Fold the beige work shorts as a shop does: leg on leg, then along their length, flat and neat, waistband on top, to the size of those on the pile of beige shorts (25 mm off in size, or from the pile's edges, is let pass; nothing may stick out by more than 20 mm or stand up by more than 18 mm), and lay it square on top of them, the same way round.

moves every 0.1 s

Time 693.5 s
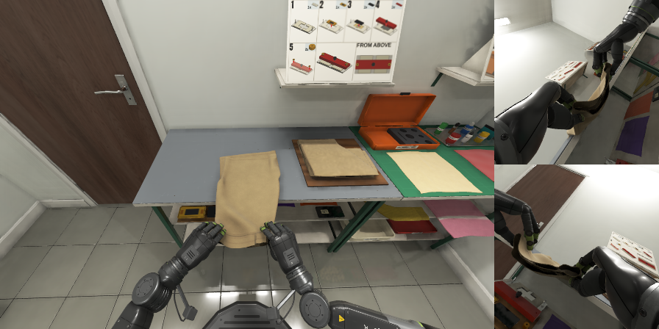C544 R515638310462550577480414546001t516539624i522555626m504556625r487550622l472551609e610614237 L479638309540551576442578478002t515462626i520446626m504446627r487453622l472451610e418624197 E500541

R501493499495500500500 L500493503499510510500
R501491501493500499500 L500491503495509509500
R500489502492500499500 L499489503493507507500
R500487502491500500500 L498488503493505505500e448469543
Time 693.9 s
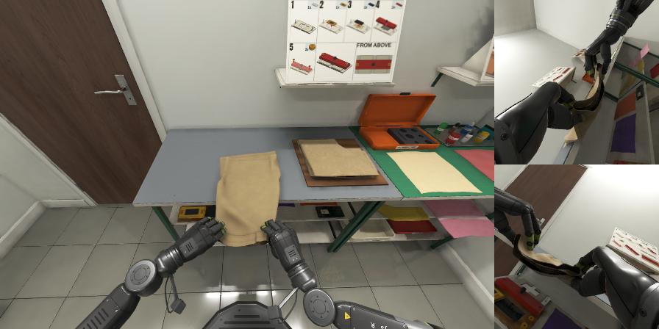C544 R515636310462557573479418553001t516539624i522555626m504556625r487550622l472551609e612612237 L479635309542559568430569483002t515462626i520446626m504446627r487453622l472451610e397616212 E500541

R500487503491500500500 L499488503493504504500e460471540
R500486503490500500500 L500486503493504503500e472476533
R501482505486500500500 L501481504491505504500e491492519
R501477506483500500500 L500478505488505505500e505505510
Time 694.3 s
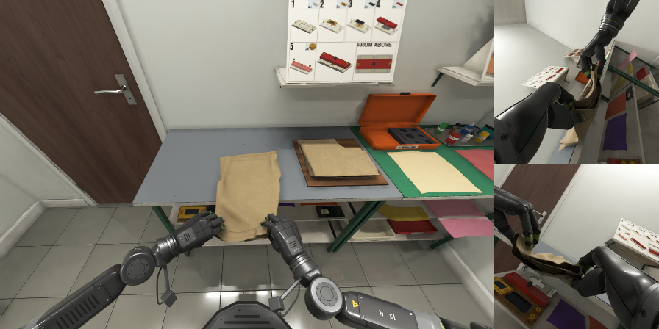C544 R516630311462567564479427565001t516539624i522555626m504556625r487550622l472551609e614610240 L479630310543568559425563481002t515462626i520446626m504446627r487453622l472451610e385608224 E500541

R500477506484500500500 L499479506486500503500e514514504
R500479505487500500500 L499480506487495500500
R500481505490500500500 L499481506487491498500
R500481505491500500500m500494498 L499481506487489497500
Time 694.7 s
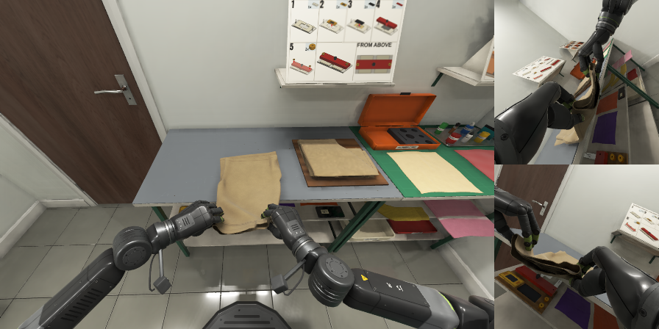C544 R515622312463578550479440578001t516539624i522555626m504556625r487550622l472551609e615605249 L478623312540578548425558467002t515463626i520446626m504446627r487453622l472451610e391614225 E500541

R500481506492500500500 L500481506488488497500
R500481506492500500500 L500482506488489497500
R500481507492500500500 L500482507488489497500
R500481507491499500500 L499482507488489497500
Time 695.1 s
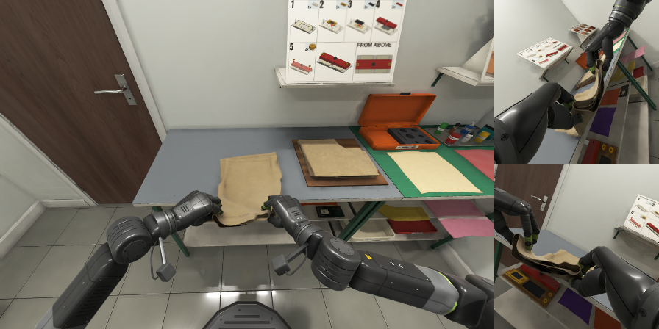C544 R515615314463583541479449584001t516539624i522555626m504555625r488549622l472551609e615602257 L478616314536584540435553446002t514463626i520446626m504446627r487453622l472451610e400621228 E500541

R500482506491499499500r500499500 L499482506488488497500
R500481506492500499500 L500482505488489497500
R500481505492500500500 L500482505489489497500
R500481505492500500500e498484521 L500482505489490497500
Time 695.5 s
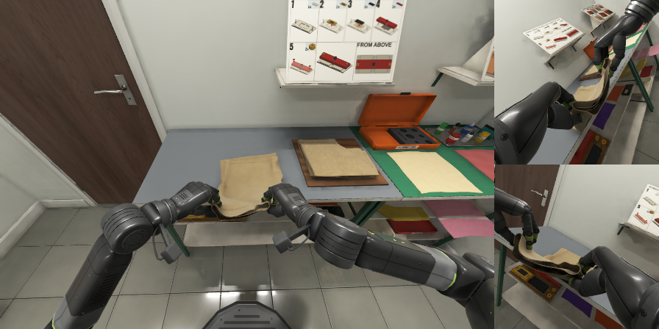C544 R515608316463588531479460589001t516539624i522555626m504555625r487549622l472551609e614597265 L478609316535588531447546429002t514463626i520446626m504445627r487453622l472451610e408624237 E500541

R500481504492500500500 L500482504489490497500
R500480504492500500500 L500481504490490497500
R500480503493500500500 L500481503490490498500
R500480503495500500500 L500481502491490498500
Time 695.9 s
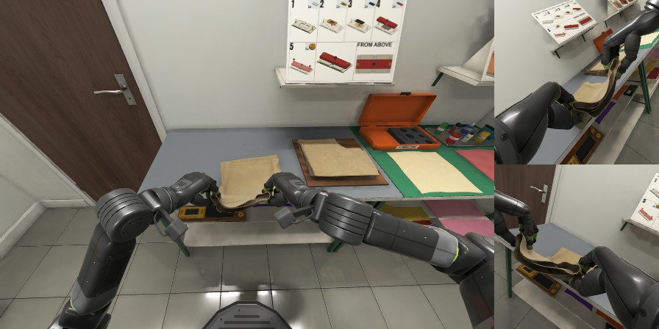C544 R515601318463590521478469593001t516539624i522555626m504555625r487549622l472551609e613591272 L478602317535591523460537416002t514463626i520446626m504445628r487453622l472451610e414624248 E500541

R500480502495500500500 L500481502491490498500
R500481502495500499500 L500481502491490498500
R500481502495500499500 L500481502492490499500e518492532
R500481502496500500500 L499482501492491499500e515490530
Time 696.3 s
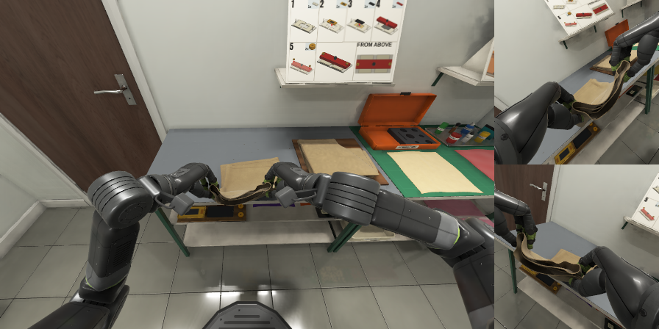C544 R515594318464592515478476595001t516539624i522555626m504555625r487549622l472551609e611587278 L478595318535592517473527408002t513463626i520446626m504445628r487453622l472451610e420622261 E500541

R500481501496500500500 L500482501493491499500e506485530
R500484501496500500500 L500485501494493499500e497483527
R500489500 L499490500496495499500e496488517
Le498495506
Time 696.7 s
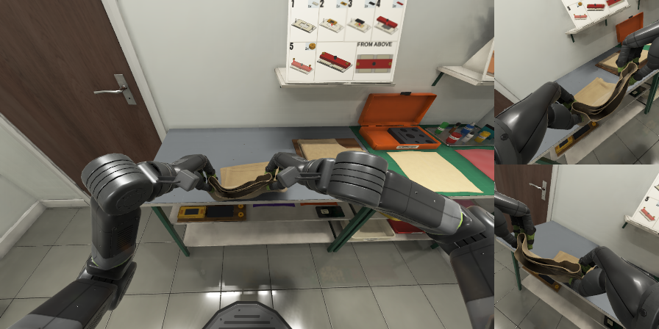C544 R515588319464593511478481596001t516539624i522555626m504555625r487549622l472551609e609583281 L478589318535593512483519403002t513463626i520446626m504445628r487453622l472451610e421616270 E500541

hold
hold
hold
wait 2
R499498498 L500499498
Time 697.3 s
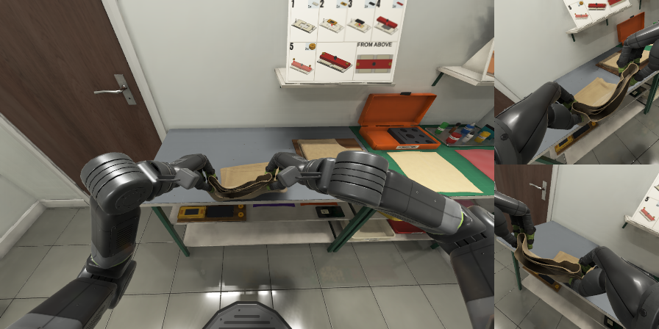C544 R515588319464593511478481596001t516539624i522555626m504555625r487549622l472551609e609583281 L478589318535593512483519403002t513463626i520446626m504445628r487453622l472451610e420616270 E500541

hold
hold
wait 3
R500496498 L499497498e496497503
R500494497499501500500 L499495498499499500500e493494505
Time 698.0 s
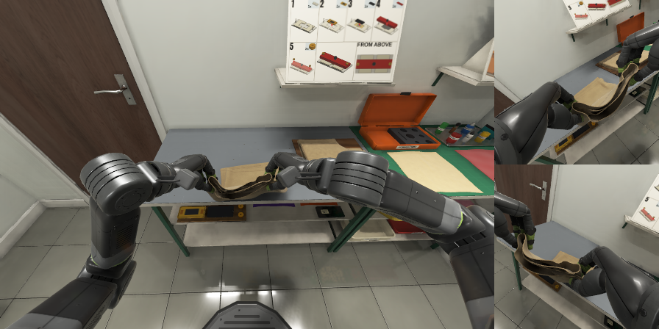C544 R515588318464593511478481596001t516539624i522555626m504555625r487549622l472551609e609582282 L478589317535593512483519403002t513463626i520446626m504445628r487453622l472451610e420616271 E500541

R500492496 L499494497e492492506
R501490495499502500500 L499494497499498500500e492491506
R501489495 L499494496e492492507
R501489494500502500500 L499493496500498500500e492491508
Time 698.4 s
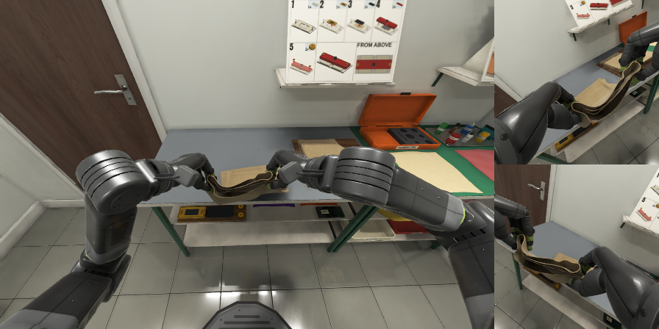C544 R515585317464593510480482596001t516539624i522555626m504555625r487549622l472551609e608581283 L478587317535593512485518403002t513463626i520446626m504445628r487453622l472451610e417613273 E500541

R501489494499502500500m500494497 L499493496499498500500e493490508
R501488494499502500500 L499492496499498500500e493490508
R501487494499502500500 L499492496499498500500e493490508
R501488494499502500500 L499493496e493490508
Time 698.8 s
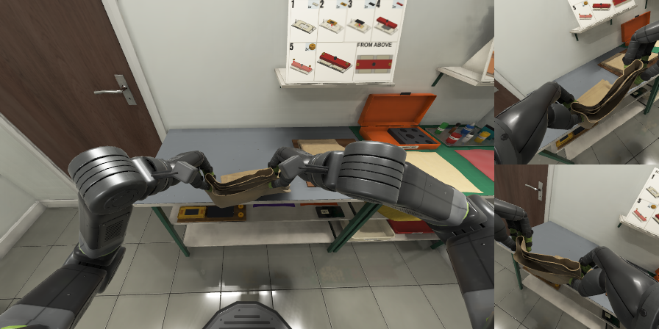C544 R516581315464593510483483597001t516539624i522555626m503555625r487549622l472551609e607578286 L477584315535593512488517402002t513463626i520446626m504445628r487453622l472451610e414608276 E500541

R502488495499502500500 L499493496500498500500e493490507
R502490495 L499493496499498500500e493490507
R502491496500502500500 L499494497e493490506
R501492496 L499495498499499500500e493491505
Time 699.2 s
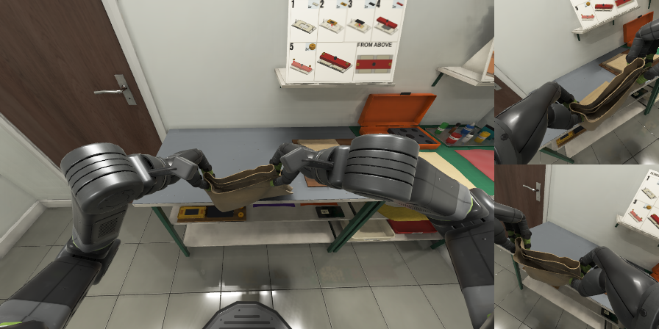C544 R516577313464593510486484598001t516539624i522555626m503555625r487549622l472551609e606576288 L478582314535593512490516402002t513463626i520446626m504445628r487453622l472451610e412604279 E500541

R501494497 L499497498500499500500e495495502
Le497498500
hold
hold
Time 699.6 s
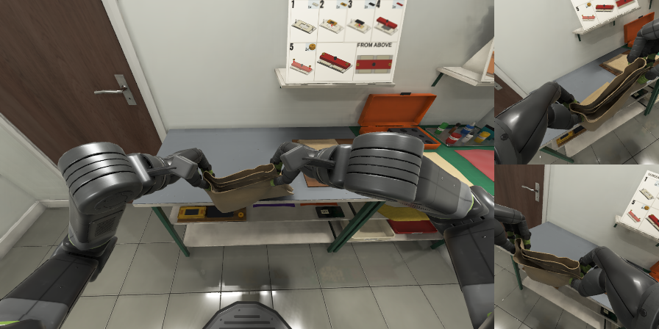C544 R516576313464593510486484598001t516539624i522555626m503555625r487549622l472551609e606575288 L478581314535593512491516402002t513463626i520446626m504445628r487453622l472451610e411603280 E500541

hold
R500498499 L498500501e495498500
R498497499499501501500 L497499503499501500500e491495500
R497496500 L497499505e488493499
R497496500500502500500 L497499506500502500500e488492499
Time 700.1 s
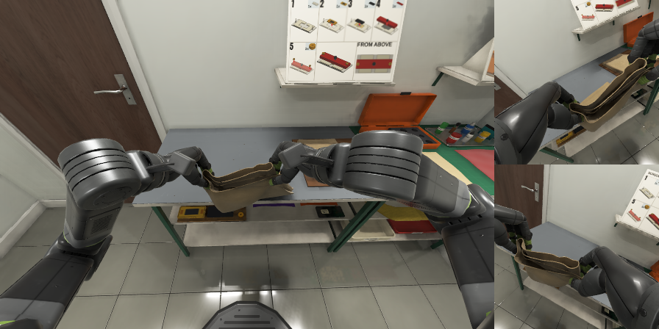C544 R515576313463593510487484598001t516539624i522555626m503555625r487549622l472551609e604575289 L477581315536593511490515402002t513463626i520446626m504445628r487453622l472451610e408601280 E500541

R497497500500502500500 L497499506500502501500e488492498
R496497499499502500500 L497498506499503500500e489492499
R496496499499502500500 L497498507499503500500e488491498
R495496499 L497499508e489492498
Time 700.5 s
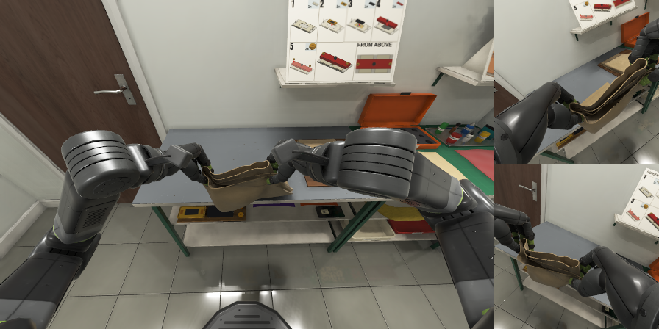C544 R514575313464593510490485598001t516539624i522555626m503555625r487549622l472551609e602574292 L476581317536593509486514402002t513463626i520446626m504445628r487453622l472451610e403598279 E500541

R495495499500502500500 L497498508500502500500e492494499
R495496499500502500500 L498498508500503500500
R495496499499502500500e494492506 L498498508500503500500
R495496499499502500500e496488506 L498498507500503500500
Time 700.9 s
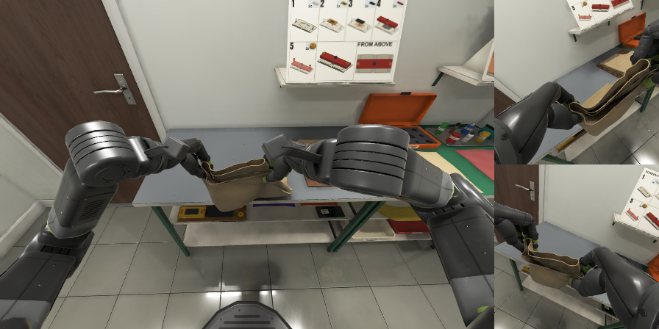C544 R512574313464593510492486599001t516539624i522555626m503555625r487549622l472551609e598572294 L475580321536593507483514402002t513463626i520446626m504445628r487453622l472451610e401596279 E500541

R496496499499502500500e498487505 L498498507499502500500
R496496499500502500500e498488505 L498499506499502500500
R496496499500502500500e498488504 L498498506500502500500
R496497499e498489503 L498498505500502500500
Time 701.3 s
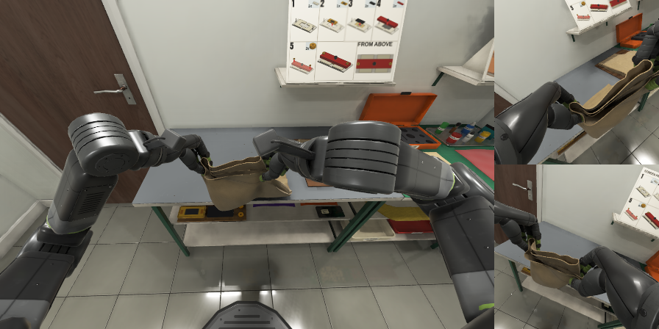C544 R510573313465593511495487599001t516539624i522555626m503555625r487549622l472551609e597567296 L475580324536593505480513403002t513463626i520446626m504445628r487453622l472451610e401596279 E500541

R497497499499501500500e499489502 L498498505500502500500
R498497498e500490502 L499499503500502500500
R499497498500501501500e500493501 L500499501
L500499500
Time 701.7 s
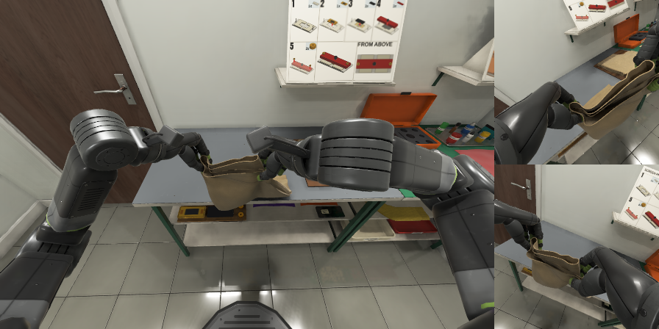C544 R509572313465593510496487599001t516539624i522555626m503555625r487549622l472551609e597564297 L474580325537593504478513403002t513463626i520446626m504445628r487453622l472451610e401595279 E500541

hold
hold
hold
hold
R501499505499499500500 L501500504499499501500
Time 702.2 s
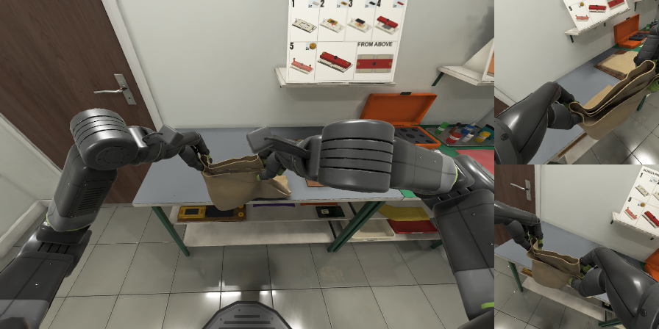C544 R509572313464593511497487599001t516539624i522555626m503555625r487549622l472551609e597564297 L474580326536593504478513403002t513463626i520446626m504445628r487453622l472451610e401595279 E500541

R502501512497499500500 L501500509498498501500
R504503518496498500500 L502501513497498501500
R504505521497498500500 L502501514497498500500
R505507524497498501500 L502502515497498500500
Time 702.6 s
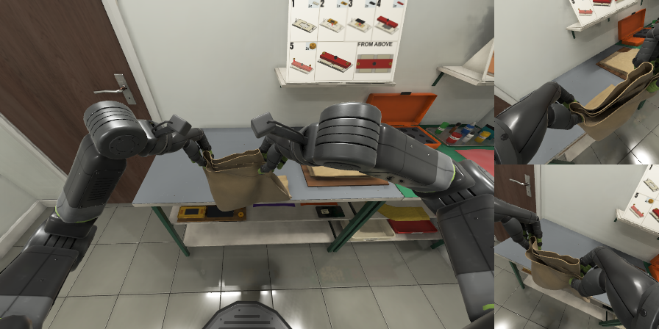C544 R510574321465593505494492599001t516539624i522555626m503555625r487549622l472551609e599565295 L475581331536593501480508402002t513463626i520446626m504445628r487453622l472451610e403594281 E500541

R505508526496498501500 L502502515496498500500
R506510528496498500500 L502503515496497500500
R506511530496498500500 L502504515496497500500
R505513531496498500500 L502505516496497501500
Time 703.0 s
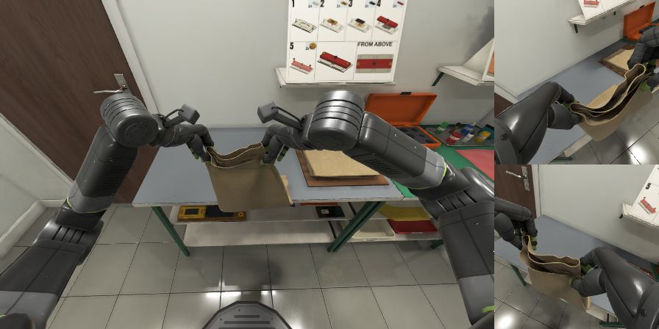C544 R512579333464593498491498600001t516539624i522555626m503555625r487549622l472551609e601568293 L475583338536593496484502401002t513463626i520446626m504445628r487453622l472451610e406593284 E500541

R504514531496498501500 L502505516496497501500
R503514530497498501500e498504500 L502506516496497500500
R503514528497498500500 L502507516496497500500
R502513524496498500500 L501508515496498500500
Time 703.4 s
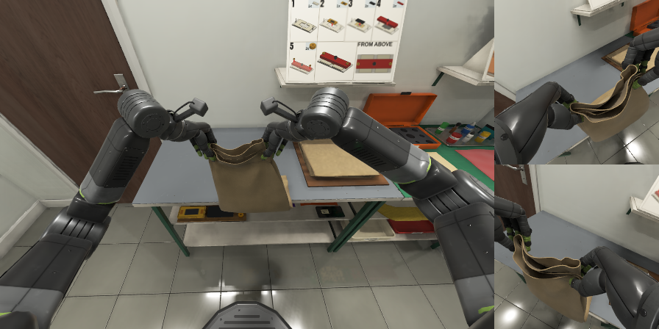C544 R513585344464593492488504599001t516539624i522555626m503555625r487549622l472551609e600570293 L476586344535593492488496401002t513463626i520446626m504445628r487453622l472451610e409592287 E500541

R501513522495498500500 L500510515496498500500
R501514520495499500500 L500512515496499500500
R500514517496500500500 L501513515496499500500
R501515515496500500500 L501515515495499500500
